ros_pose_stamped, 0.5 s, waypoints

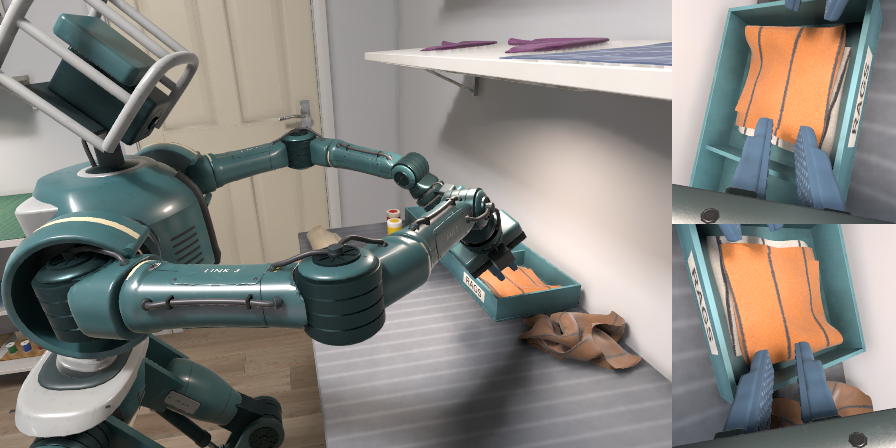R 677 -56 93, 55 34 -76, 80 3 60, 18. L 673 49 92, 57 -38 -73, -80 -5 -60, 18. Base. Camera 303 -709 498, 10 92 -39, 99 -13 -7
right_pose: {position: {x: 0.6767, y: -0.0562, z: 0.0931}, orientation: {x: 0.611, y: 0.712, z: 0.330, w: 0.102}}
right_gripper: {position: 0.0182}
left_pose: {position: {x: 0.6728, y: 0.0489, z: 0.0916}, orientation: {x: -0.628, y: 0.685, z: -0.358, w: 0.088}}
left_gripper: {position: 0.0185}
base: {forward: 0.0000, left: 0.0000, turn_left: 0.000}

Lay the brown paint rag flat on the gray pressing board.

right_pose: {position: {x: 0.6599, y: -0.0649, z: 0.1232}, orientation: {x: 0.638, y: 0.701, z: 0.303, w: 0.097}}
right_gripper: {position: 0.0282}
left_pose: {position: {x: 0.6594, y: 0.0519, z: 0.1213}, orientation: {x: -0.645, y: 0.687, z: -0.326, w: 0.076}}
left_gripper: {position: 0.0275}
base: {forward: -0.0001, left: 0.0000, turn_left: 0.000}
